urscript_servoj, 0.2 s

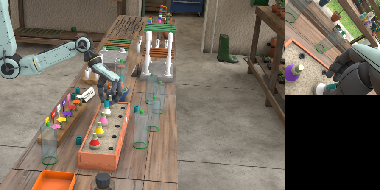R joints -17 2 113 -20 -81 7, 568 78 134, 1 -24 -97, 100 4 0, 27, tips 19 33 149, 31 78 150, 9 80 150, -14 49 78. Torso joints 743. Base. Camera 1090 -1469 817, -21 90 -37, 97 25 5
servoj([-0.2903, 0.0415, 1.9646, -0.3442, -1.4136, 0.1160])
rq_move(195)
set_thumb([0.019, 0.033, 0.149])
set_index([0.031, 0.078, 0.150])
set_middle([0.009, 0.080, 0.150])
set_ring([-0.014, 0.049, 0.078])
set_torso([0.743])
set_base([0.000, 0.000, 0.0000])

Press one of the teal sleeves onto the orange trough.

servoj([-0.2903, 0.0566, 2.0022, -0.3417, -1.4630, 0.0981])
rq_move(196)
set_middle([0.009, 0.079, 0.150])
set_ring([-0.014, 0.049, 0.079])
